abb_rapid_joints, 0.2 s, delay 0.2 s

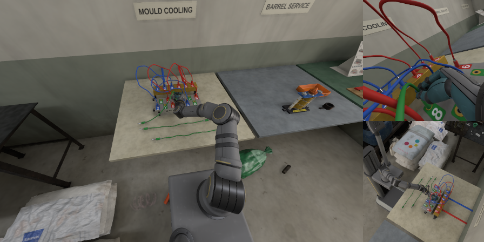R joints 23 68 47 85 14 -52 31, 723 86 102, 83 50 -23, 52 -86 0, 0, tips 12 34 104, 21 41 105, 6 45 104. Torso joints 558. Base. Head -9 52. Camera 15 146 675, 62 -9 -78, -15 -99 0
MoveAbsJ [22.7,68.1,46.8,85.4,14.4,-51.7,31.1], vmax, fine, tool0;
g_MoveTo 0.0;
Set_thumb [11.9,34.1,104.3];
Set_index [20.8,40.8,105.1];
Set_middle [5.6,44.6,104.0];
Set_torso [558.3];
Set_base [0.0,0.0,0.0];
Set_head [-8.5,51.5];

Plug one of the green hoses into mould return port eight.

MoveAbsJ [22.8,67.9,46.9,85.5,14.6,-51.6,31.0], vmax, fine, tool0;
g_MoveTo 20.7;
Set_thumb [13.0,21.3,104.9];
Set_index [20.3,57.6,105.5];
Set_middle [6.4,56.9,105.7];
Set_base [0.1,0.0,0.0];
